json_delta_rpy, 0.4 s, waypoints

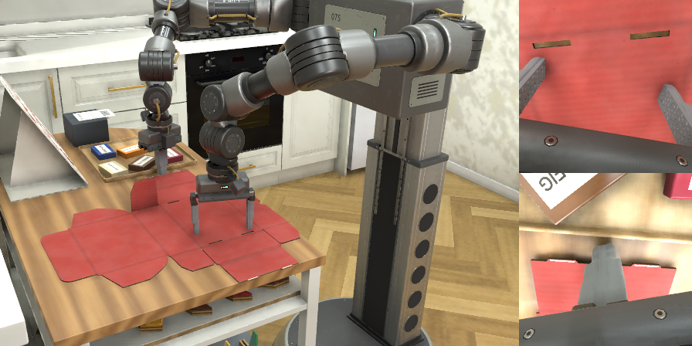R 527 -284 16, 0 -1 -100, -97 -25 0, 0. L 542 68 15, 0 0 -100, 94 -35 0, 110. Base. Camera 1123 1066 657, -51 -76 -41, -83 56 1

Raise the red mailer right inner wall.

{"right": {"position": {"x": 2.6, "y": 15.0, "z": 32.8}, "rotation": {"roll": 0.4, "pitch": 0.0, "yaw": 0.0}}, "left": {"position": {"x": 0.1, "y": -0.1, "z": -13.1}, "rotation": {"roll": -0.2, "pitch": 0.0, "yaw": 0.0}}}
